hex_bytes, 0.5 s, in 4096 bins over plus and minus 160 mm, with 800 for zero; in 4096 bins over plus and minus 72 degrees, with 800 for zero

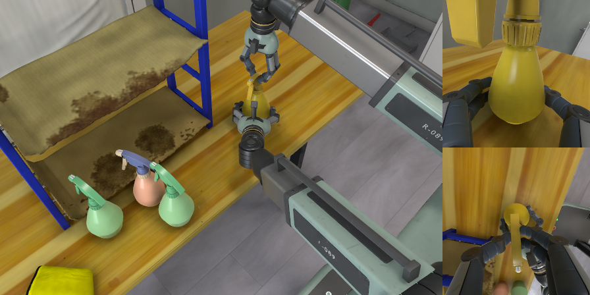R 88 693 791, -1 100 1, 85 1 -53, 11, tips 0 -15 146, 12 13 146, -12 12 147. L 89 831 793, 12 34 93, 99 0 -12, 74, tips 0 48 145, 12 -44 146, -12 -43 146. Camera 874, -1 79 62, 100 2 0

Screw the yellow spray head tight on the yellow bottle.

8027FC80B800800800BDA80078480580088780380089F804800800800800800800872800800800800800800800800800
